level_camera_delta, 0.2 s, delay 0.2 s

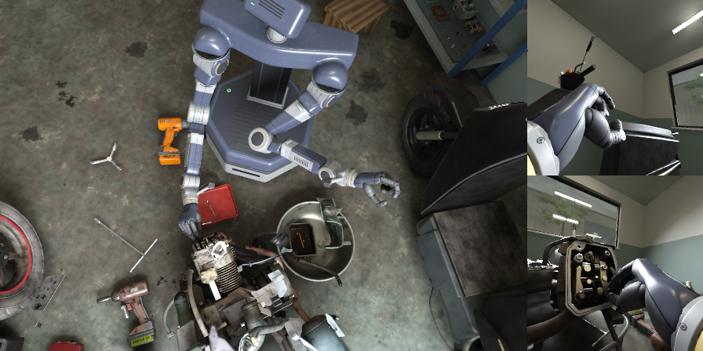R -97 1353 270, 39 43 -81, -34 -75 -56, 3, tips 15 37 124, 24 58 125, 6 54 125, -10 40 58, -21 40 53. L 511 964 315, 57 -4 -82, -40 86 -32, 12, tips 18 -28 106, 17 -66 108, 6 -43 74, -10 -40 66, -22 -39 60. Base. Camera 1641, 10 92 37, 99 -11 0

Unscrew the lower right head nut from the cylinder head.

R499500499467464568497t501514495i499493498m500495498r500501499l500500499 L500500500500500500501t500500500i500500500m500499499r500500500l500500500 B500500500
